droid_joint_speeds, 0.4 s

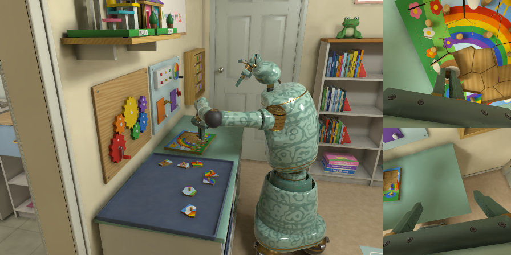R joints 100 96 -23 131 157 -132 88, 391 -397 298, 56 0 -83, 1 -100 0, 110. L joints 115 27 -94 99 127 -106 160, 553 93 48, 0 0 -100, 82 -58 0, 9. Torso joints 129. Base. Camera 214 1615 686, 24 -91 -34, -97 -25 -1

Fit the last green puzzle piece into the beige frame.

[0.00, 0.00, 0.00, 0.00, 0.00, 0.00, 0.00, 0.00, -0.03, -0.01, -0.01, 0.00, -0.04, 0.02, 0.00, 1.00, 0.000, 0.000, 0.000, 0.000]
